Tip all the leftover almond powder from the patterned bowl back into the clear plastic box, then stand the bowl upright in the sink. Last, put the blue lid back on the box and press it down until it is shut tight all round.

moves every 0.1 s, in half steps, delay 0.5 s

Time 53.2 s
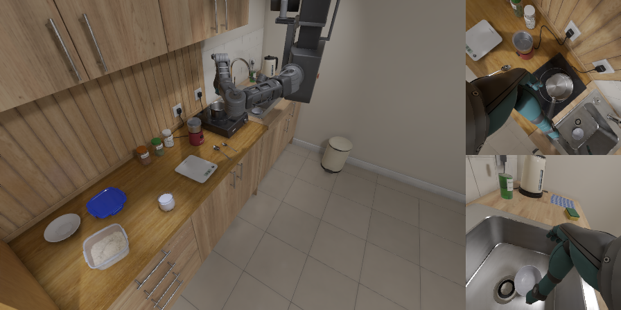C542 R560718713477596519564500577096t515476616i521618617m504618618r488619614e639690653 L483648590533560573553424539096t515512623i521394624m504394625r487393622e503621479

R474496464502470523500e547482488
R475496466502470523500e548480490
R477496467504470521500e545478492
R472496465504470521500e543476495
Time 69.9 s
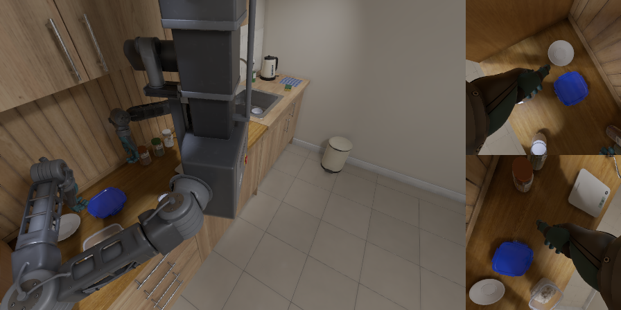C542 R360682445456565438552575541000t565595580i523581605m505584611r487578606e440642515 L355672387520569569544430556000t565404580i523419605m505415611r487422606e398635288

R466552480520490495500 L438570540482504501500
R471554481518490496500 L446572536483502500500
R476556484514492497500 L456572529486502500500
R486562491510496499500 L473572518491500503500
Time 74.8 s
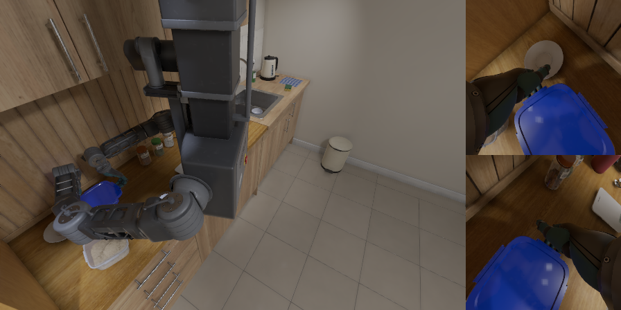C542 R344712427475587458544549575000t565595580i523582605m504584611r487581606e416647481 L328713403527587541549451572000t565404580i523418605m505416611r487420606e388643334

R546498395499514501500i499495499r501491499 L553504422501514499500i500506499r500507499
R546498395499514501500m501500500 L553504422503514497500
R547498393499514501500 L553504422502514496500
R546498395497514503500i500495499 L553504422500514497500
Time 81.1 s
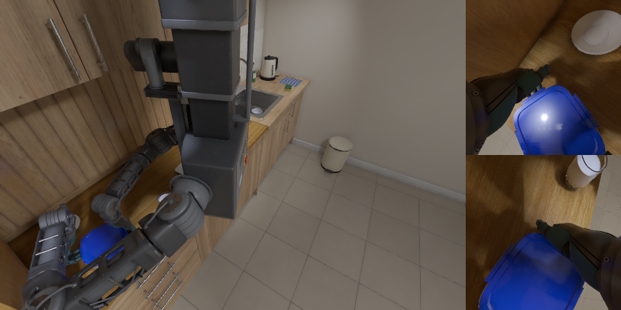C542 R371723367452578460560563550000t565595580i523585605m504588611r487584606e414656451 L354715351540586531568449553000t565404580i523416605m505413611r487417606e406640278

R483496486t499499503m500496499r500489497 L521512516i499502500m500510502r500503501
R482496484 L522514517i499501500r500501501
Ri500495498r500489496 Li499500500m500512502r500501501
Rt498498503m501497499r500488496 Lr500500501
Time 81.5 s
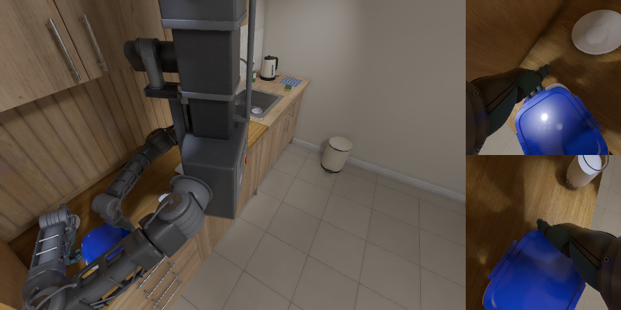C542 R370723367451577460559564549000t565596578i523581606m505584612r487581607e414656451 L354714351540586531568449553000t565404580i523421605m505413610r487424605e406640278

Ri500496498 L522516517i500499500m500514501
Rt498498504r501488496 Li501498500r500500501
R485496484 Li501498500m501515501r500499501
R488496487499500499500m500498499r501488496 L518516513m501516501
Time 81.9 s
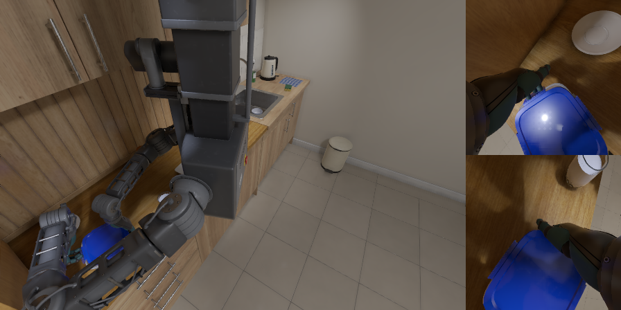C542 R370723367451577460559563550000t566596578i523580605m504583612r487580607e414656451 L354714351539586531568450553000t565404580i523422605m505412610r487425605e406640278

R490498490502498493500i500497500 L514516509i500499500m501517501r501498501
R496500493504498490500r501488496 L507516504m500517500
R502500496506498489500t500498503m500501500 L501514501m500517500r500497501
R506500500507498490500t501498502i500499500m500502501 L499510499
R511500506504498493500i500502501r501493498 L494506494m500511500
R524502519i500503501m500502500 L487502490
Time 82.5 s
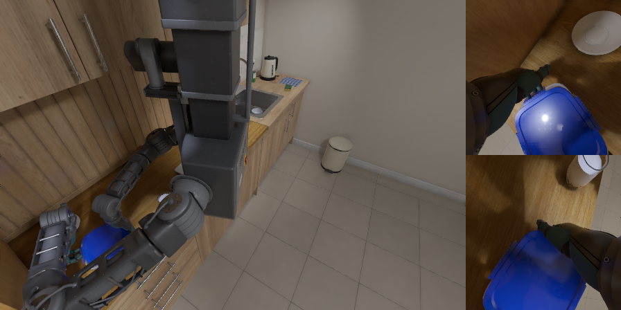C542 R370723367451578461559563550000t564596580i523579604m505583611r486579606e414656451 L354714351539587531568450553000t565404580i523420605m505412611r487424605e406640278

R536500529t501500500i500503500m500501500r500499501 L480500485m500505499
R536486529t501501498i500502500r499507503 L478510485506498494500m500492500
R529468519501498499500r499509503 L480524488509496489500m500488500
R514454506503498497500t500501498r499508502 L489540497510496485500m500488500
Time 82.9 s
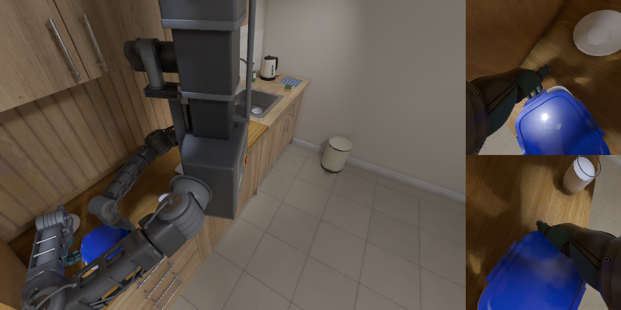C542 R371723368457583464563556554000t563595582i523577604m505582611r487573604e414656448 L352715350541586531568448552000t565404580i523420605m505422611r487422606e406641278

R500450494503498494500 L498546507513496485500
R492466489 L514530517507496490500
R488488487 L526510522
R486498488 L531502523500500500500
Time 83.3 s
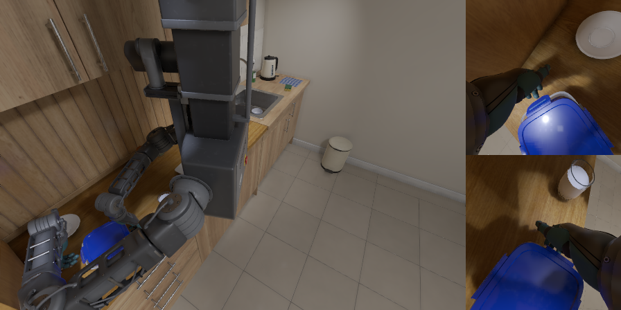C542 R378722372458583464563555554000t565594582i523580605m505584611r487570604e414656455 L349716347543584534566445551000t565404580i523420605m505428611r487422606e406641279

R486498488 L525502517e502494496
R487498490 L515500513
R490498493 L508498509
R492498494 L511500509r500501499
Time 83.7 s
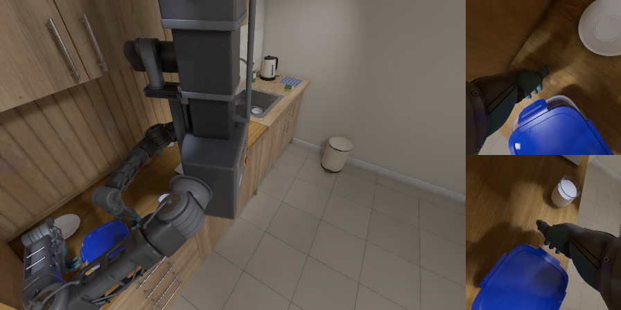C542 R379713372460585465564553556000t565595580i523580605m505584611r486578606e412652455 L349724349550576541559435549000t565404580i523420605m505416611r487422606e405645282

R492498494 L511500509
R492502494 L511502509r500502499
R489506491 L511502512r500503499
R486510488 L515502513r500505500
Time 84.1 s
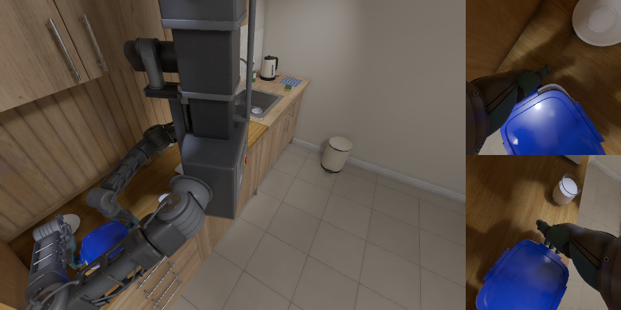C542 R376713370461585465564553556000t565595580i523580605m505584611r486578606e412651451 L354724353550576541559435549000t565404580i523420605m505416611r487421606e405644281

R485512487m500497500 L518502516r500506500
R483514486m500496501r501497500 L521502519r500508500
R480514485i500497502m500495501 L522504520m500504500
R489514491m500495503r500499500 Li500502500r501509499
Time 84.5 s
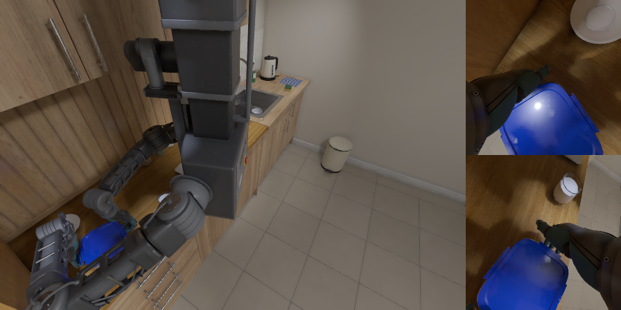C542 R375712369461585465564552556000t565595580i523581605m505586611r486579606e412651450 L356724354550576541559436549000t565404580i523419605m505415611r487419606e405644281

Rm500495505 Lr501510499
R492514494497500506500m500495505 Lt500502503i500502500m500504499r501511498
Rm500494506r500501500 Lr501512498
Rm500494507 L522506515i500503500m500505499r501513498
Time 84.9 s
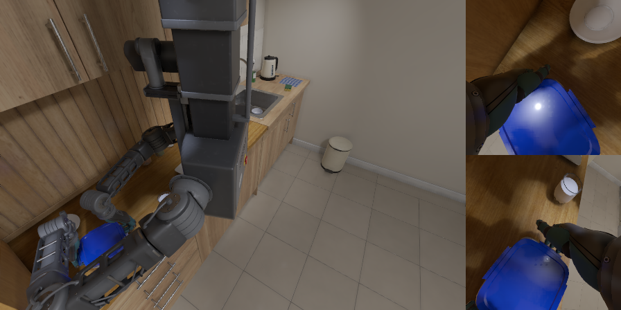C542 R373713367462586466564551557000t565595580i523581604m505586608r487579606e412651447 L356723355549577541559436549000t565404579i523418605m505414611r486417606e405644281

Lt499502503r501514498
R492514494m500494508 L521506516t499502503r501514497
R496514496 L520506515497502500500t498502504m500505499r501515497
R500514500i500499499m500494508 L517506512496502504500r500515496
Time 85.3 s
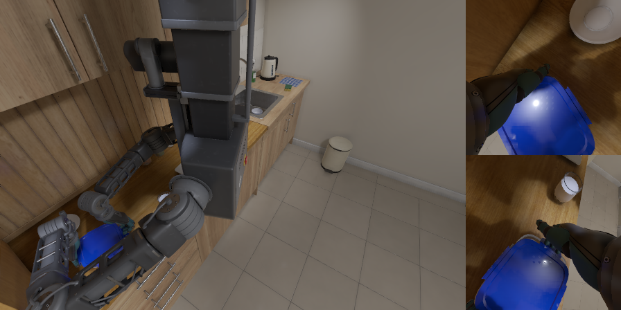C542 R373713367463586466565550557000t565595580i523581605m505586607r487578605e412650446 L356723355549577541559436549000t565403578i523419605m505414612r487417606e405644281

R504516504i500500499 L513508507493504507500r500515496
R508514506m500497507 L508510503491504508500i500499500
R513512510i500501500e505516520 L503510500491502508500m500498500r501512496
R518510513m501504505 L497508494494500506500t500501501i500498500m500497501r501509496
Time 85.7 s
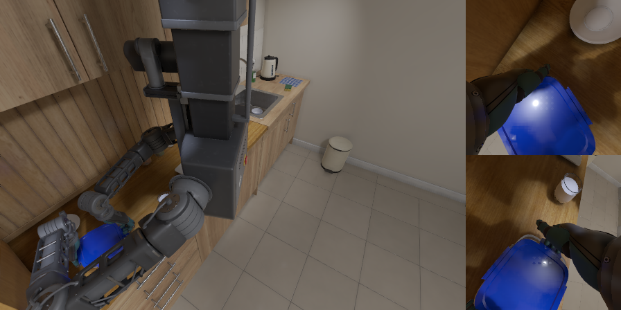C542 R373713367463587466565550558000t565595580i523581606m504585608r487579605e412650446 L356723355549577541559436549000t565404579i523420605m505415611r487418607e406644281

R521508516m501507503 L482506484496500501500m500497501
R521502519m500509502 L468502472
R517494517499496501500m500504496 L463488464500496500500t501499498m500499500r499493503
R512490516500490500500m500502495 L471476458501492499500r499490504
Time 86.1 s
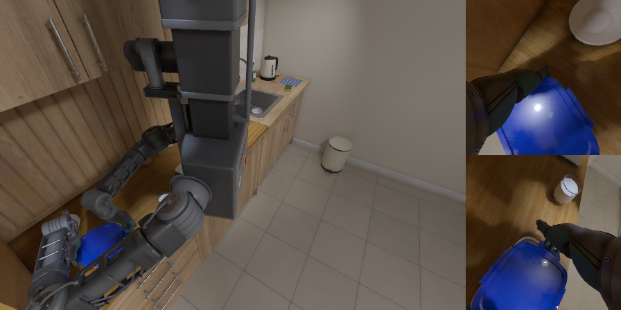C542 R374713368462586466564551557000t565595580i523580605m504578612r487579605e412651449 L355724354545581537564442551000t564405581i523421605m505420610r487424606e405644281

R505486514500482500500 L491456456503484497500r500493503
R495484513500474500500m500500498 L507440458501476499500t500499499r500494501
R486488511500470500500 L518450464500470500500r500497500
R480494511499466501500 L523472472499468499500
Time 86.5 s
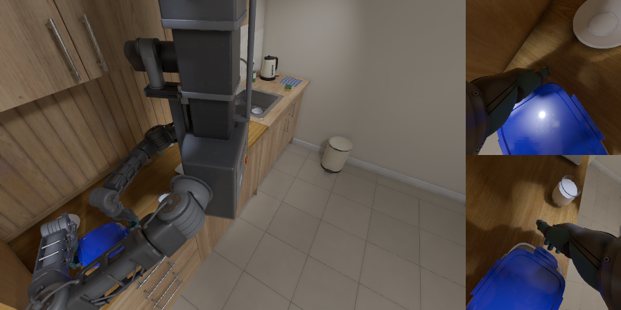C542 R378713372461585465563553557000t565595580i523580605m505583616r487579605e413653454 L352725351543583534565445552000t564406582i523420605m505417611r488433602e405644281

R476498515497464500500 L527488479499466499500
R473500515497464500500 L526498484500464500500
R470500512497464503500 L526502484499464501500
R471502511497464503500 L527502482497464500500
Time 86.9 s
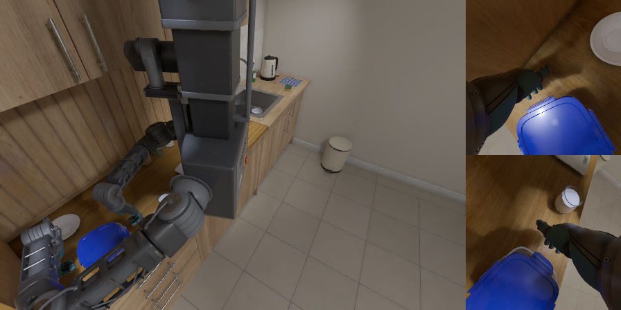C542 R380710375465585460555553564000t565595580i523580605m505584611r487579605e412651459 L349716342540582540558443558000t565405580i523420605m505416611r487424606e409640275

R470502509499464501500 L527502485500464500500
R470504504501464499500 L529504489503464500500
R470506498503464500500 L530506491504464499500
R469506497504464502500 L530508494504464499500
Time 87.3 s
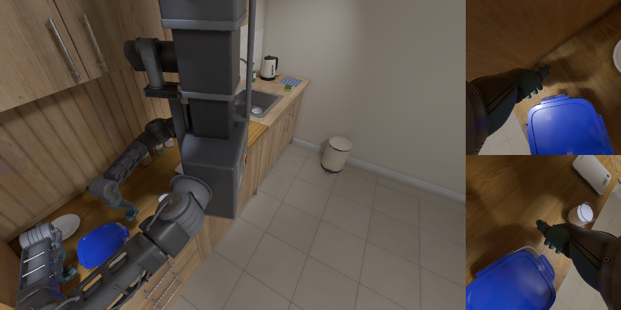C542 R375710377477584451537554576000t565595580i523580605m505584611r487579605e412648461 L354712337528583549541444572000t564404580i523420605m505416611r487422606e415638269

R469506497506464500500 L530508496506464500500
R470506495506464500500 L531508495507464499500
R472506494504464502500 L531508495506464497500
R473506492504466502500 L528510501504464499500
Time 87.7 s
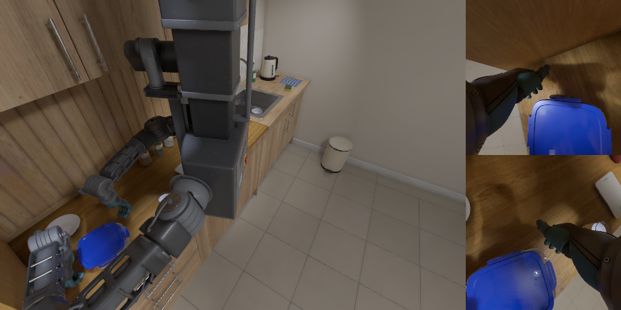C542 R369710379491584446514555582000t565595580i523580605m505584611r487579605e411646462 L359713334513583554520444581000t564404580i523420605m505416611r487422606e420637265

R476504487503466500500 L524516505506464500500
R481502483501466501500 L521520508504464502500
R482502481500466500500 L521522510504464502500
R482502481500466500500 L520522515504464502500
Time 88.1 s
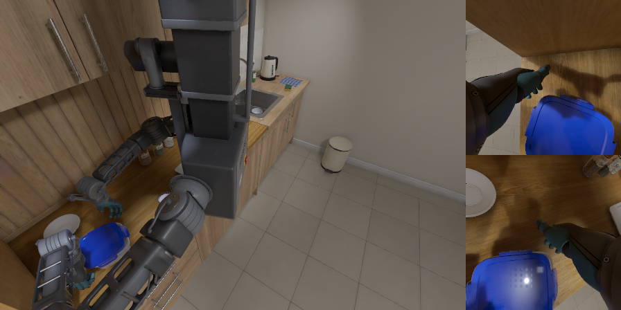C542 R363711378506586448491552585000t565595580i523580605m505584611r487579605e410644456 L365714333497581559497441581000t564404580i523420605m505416611r487422606e425636261

R483502480499466501500 L520522512504464502500
R485500481499468501500 L520522512504466502500e499504501
R488500484500472500500 L515520510504470502500e496504504
R489500488500480500500 L510512507503478500500e497504503
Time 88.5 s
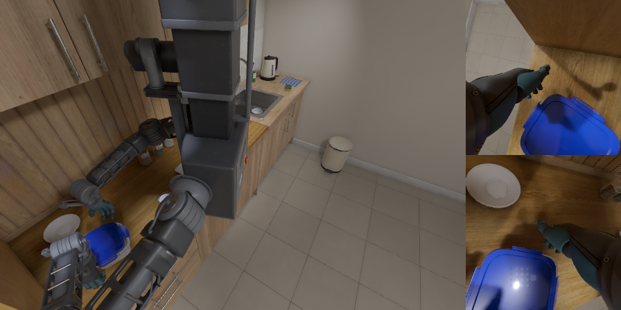C542 R358712375518587454469550581000t565595580i523580605m505584611r487579605e409642450 L370717334481579558476439575000t564404580i523420605m505416611r487422606e428637260

R493502493500490500500 L507508504501488499500
hold
R501500499
hold
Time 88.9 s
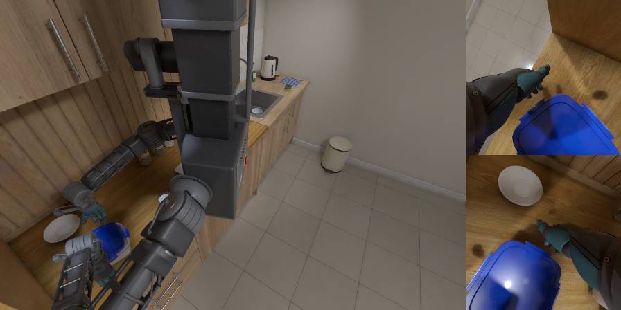C542 R355713371530586459449550570000t565595580i523580605m505584611r487579605e410642444 L374722336465577553458436564000t564404580i523420605m505416611r487422606e428638260

L497498500
R502500496 L490498507
R504500490 L480500517
R506498486 L473500523500502500500
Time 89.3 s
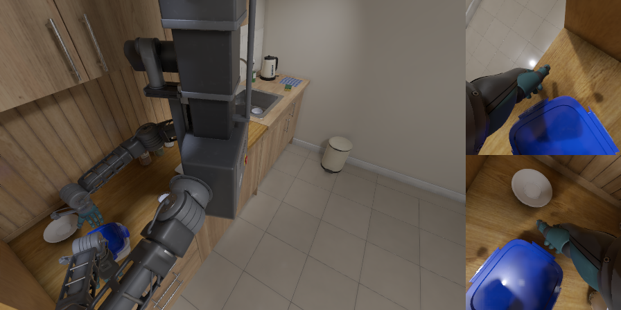C542 R354713370534586463443550565000t565595580i523580605m505584611r487579605e410642440 L375724338459576550451435559000t564404580i523420605m505416611r487422606e428639260

R505498485500502500500 L473500523
R507500485 L478500521
R510502485e504514493 L486500517
R514506483e506518494 L488498517
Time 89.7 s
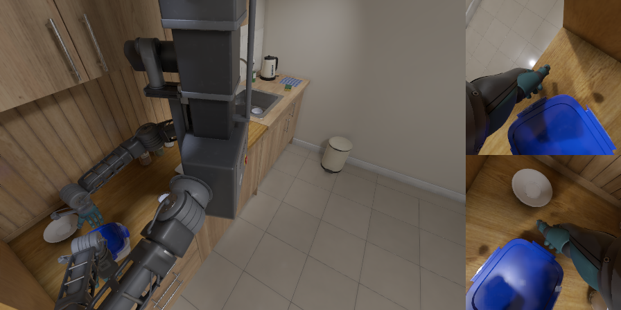C542 R354713369534586463443550565000t565595580i523580605m505584611r487579605e410642440 L374724339459576550451435559000t564404580i523420605m505416611r487422606e427639261

R517508478i500498500e506516489 L487498518
R520510475i500496500r500498501e506514489 L484498521503500503500r500505500
R523512472m500496501r500497501 L481498524i500502500m500503500r500507500
R525514471i500494500r500496502 L481496526i500504500m500505500
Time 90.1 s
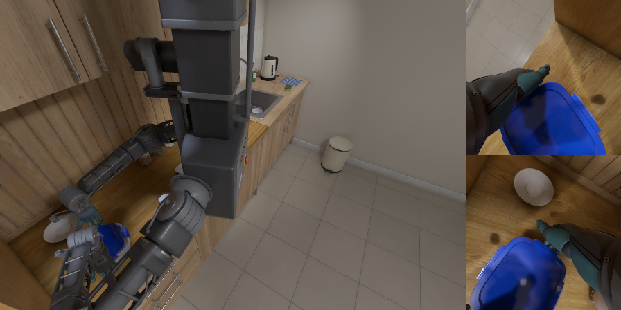C542 R355712367533587463444550566000t565595580i523582605m505585611r487579605e411642438 L369724343460577550451436559000t564404580i523420605m505416611r487419605e422642265

R522516474m500495503 L485496528r501509500
R522516476494498497500m500495504 L488498528t500502503i500501500m500504500r501510500
Rm500494505r501498500 Lt500503504
Rm501494506 L489496529m499504500r500511500
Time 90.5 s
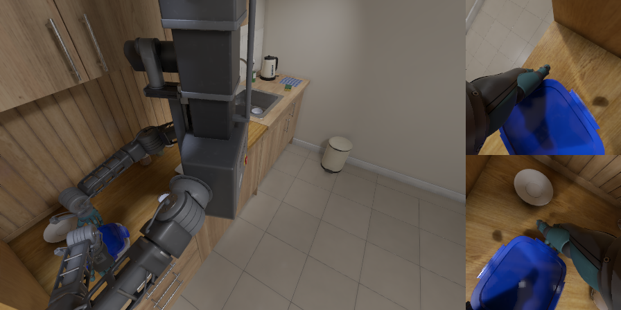C542 R356713365532588464443548567000t565595580i523582605m505587609r487579605e411644437 L368724344461578549451437560000t564404579i523417605m505413611r486416605e420643266

Rm501493506 Lt499503505m499505499r500512499
Ri500497500m501493507 Lt499503505r500513499
Lt499503505
Rm501492507 Lt499503505i500499500r501513498
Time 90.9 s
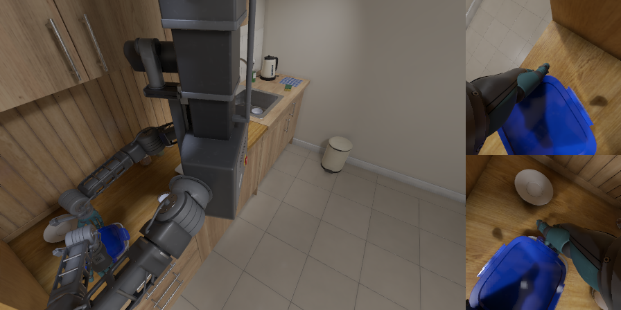C542 R356713365531588465443547568000t565595580i523581605m504587608r486579606e411644436 L367725344460577550451436559000t565402577i523420605m505415611r487417606e420643266

Rm501491508 Lr501514498
R522516476r500501500 L491496525500502500500
R519518482i500501500 L494498523496502498500t499503504r501514497
R514520486i500502500m502489507 L497498520493502496500r501514496
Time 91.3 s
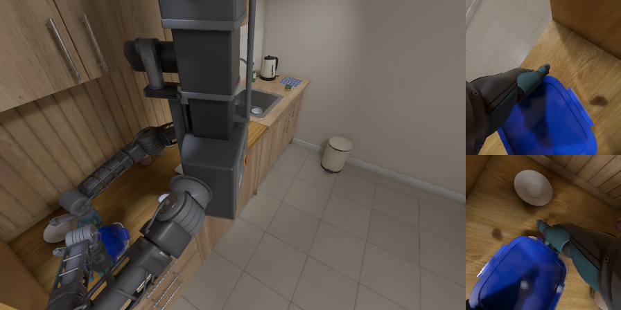C542 R356713365530589465443546568000t565595580i523581605m504587608r487579606e411644436 L367725344460577550451436560000t564404579i523420605m504416611r486418606e420643266

R510520490m502490506 L500500514490502493500t499502504
R507518496m502491506 L504502507490504493500m501498500r500512496
R503514500m502494505 L510502502493502493500m501497501
R498510504m501498505 L517502489t499501502r500507498
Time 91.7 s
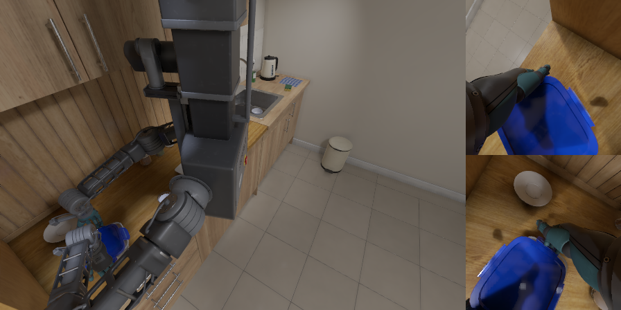C542 R356712365530589465443546568000t565595580i523578605m504587610r487577606e411644436 L367725344461578549451437561000t565405580i523419605m504417611r487420607e420643267

R493508510m501500504 L529500472
R491496514m500503502 L532496455500502500500t500499498r500496501
R494480514501500501500m500505501 L522486451503502503500t501498497r500491502
R495464513504500504500m499507497 L495474455t501498497r500490502
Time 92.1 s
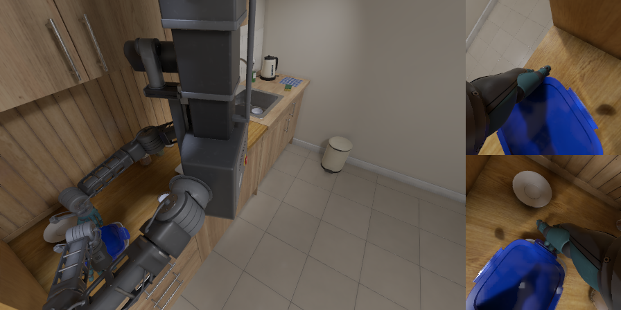C542 R354713367531588465443547567000t565595580i523580605m505578612r487578606e411644437 L368725343465583544449444565000t564406582i523419605m505418610r487428605e418644268

R501460507504500504500m499507496 L465468458501500501500
R503468503503500503500 L438474465500500500500
L424488467497498497500
Rm500501499 L424496473496496496500e467498521
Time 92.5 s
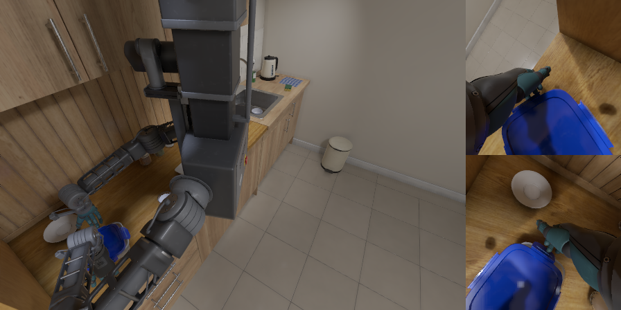C542 R353712370532587463443549566000t565595580i523580605m506576616r487578606e411644439 L373724336466583545450444566000t564406582i523419605m505417611r487430604e422642264

L435498479496496498500e470500521
L458498485497498500500
L485500493
hold
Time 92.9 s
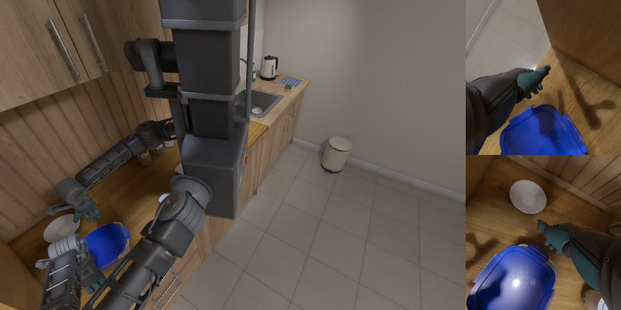C542 R353705371530589465442546567000t565595580i523580605m505583612r487578606e409640442 L365719328465582545450443565000t564404580i523419605m505416611r487422606e427637261

hold
R501500501
R507500507500510500500 L500502503
R514502514500522500500 L498502504
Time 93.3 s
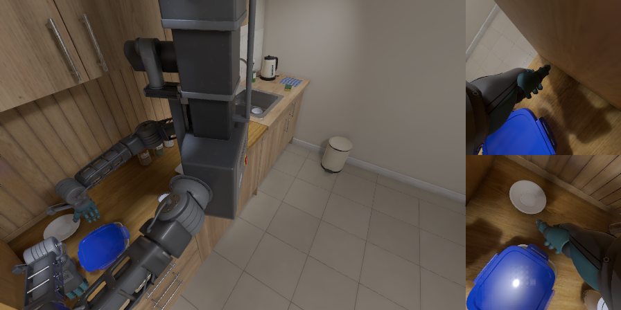C542 R353705371530589465442546567000t565595580i523580605m505584611r487578606e409640442 L353718323466584543447445565000t564404580i523419605m505416611r487422606e421638265

R521504519499530499500 L497500506
R524506522497534500500 L496500504
R526506522497536500500 L496500504
R526504522499536499500 L496500504
R524504522499536499500 L497500503
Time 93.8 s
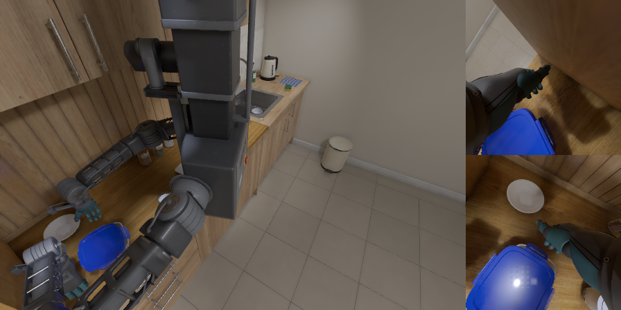C542 R354705372528589464446546570000t565595580i523580605m505584611r487578606e409640443 L353719323466584543448445565000t564404580i523419605m505416611r487422606e420638265

R524504522499536499500 L497500503
R525504520497536497500 L497500506
R525506520497536497500 L497500506
R525506520499534499500e511522531 L496500504
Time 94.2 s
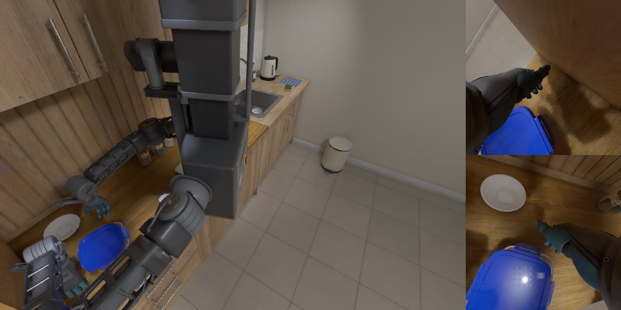C542 R359706376517588456465547581000t565595580i523580605m505584611r487578606e409642451 L352719325466584543448445565000t564404580i523419605m505416611r487422606e420638265

R524510519499532499500 L497500506
R515528510499522499500 L500500511
R506546503500510500500 L501500516
R502558496 L501500516
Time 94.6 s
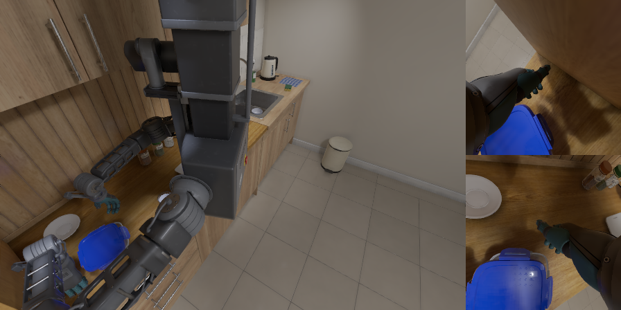C542 R363707381506587451489549587000t565595580i523580605m505584611r487578606e410644458 L351718325466584543448445565000t564404580i523419605m505416611r487422606e419639266

R500556492 L504500516
R498544483 L503500514
R496528476 L503502511
R496520473 L500502508
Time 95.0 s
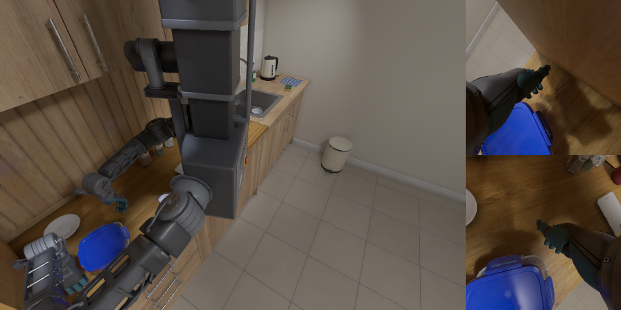C542 R367711384496587450507550586000t565595580i523580605m505584611r487578606e412649463 L351718327466584543448445565000t564404580i523419605m505416611r487422606e418639267

R498516474 L501502507
R498508480 L501502507
R498502483
R497500486 L501500504
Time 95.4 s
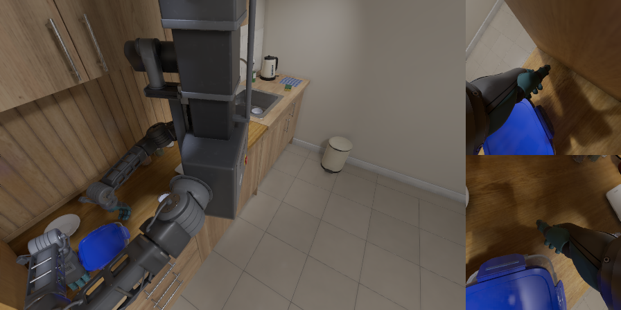C542 R367722381496587450507550586000t565595580i523580605m505584611r487578606e413653459 L351719331466584543448445565000t564404580i523419605m505416611r487422606e416640268

R497500486 L501500504
R497500486
R497500486 L498500504
R498500483 L498500504
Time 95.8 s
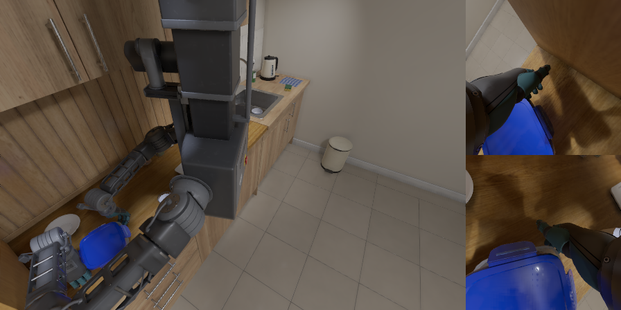C542 R366725376496587451507550587000t565595580i523580605m505584611r487578606e413654453 L352719332466584543448445565000t564404580i523419605m505416611r487422606e416640269

R498498483 L500500503
R498498483 L501500501
R499500484m500497500 L503500503
Lr499500500
